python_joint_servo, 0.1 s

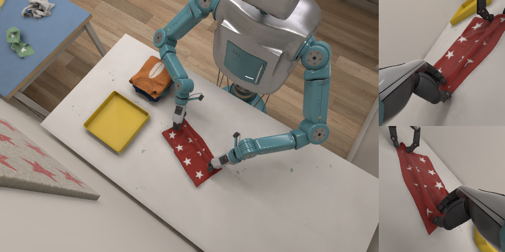R joints 42 36 -63 111 14 -66 53, 486 -113 20, 10 3 -99, 96 26 10, 20, tips 16 29 124, 21 65 125, 5 63 125. L joints 44 37 -53 95 39 -49 16, 548 155 19, 9 -5 -99, -86 51 -10, 22, tips 15 -29 124, 21 -67 125, 4 -65 125. Torso joints 308. Base. Camera 777 235 1196, -25 -24 -94, -61 79 -5
right.servo_j([0.726, 0.629, -1.096, 1.937, 0.241, -1.154, 0.930])
right.gripper.move(0.020)
right.move_thumb(0.016, 0.029, 0.124)
right.move_index(0.021, 0.065, 0.125)
right.move_middle(0.005, 0.063, 0.125)
left.servo_j([0.766, 0.651, -0.925, 1.651, 0.688, -0.864, 0.283])
left.gripper.move(0.022)
left.move_thumb(0.015, -0.029, 0.124)
left.move_index(0.021, -0.067, 0.125)
left.move_middle(0.004, -0.065, 0.125)
torso.move(0.308)
base.move(0.000, 0.000, 0.000)

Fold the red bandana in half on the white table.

right.servo_j([0.729, 0.631, -1.097, 1.944, 0.253, -1.171, 0.925])
right.gripper.move(0.035)
right.move_thumb(0.016, 0.018, 0.124)
right.move_index(0.021, 0.068, 0.125)
right.move_middle(0.004, 0.068, 0.125)
left.servo_j([0.772, 0.655, -0.928, 1.658, 0.699, -0.890, 0.285])
left.gripper.move(0.029)
left.move_thumb(0.015, -0.025, 0.124)
left.move_index(0.021, -0.069, 0.126)
left.move_middle(0.004, -0.069, 0.125)
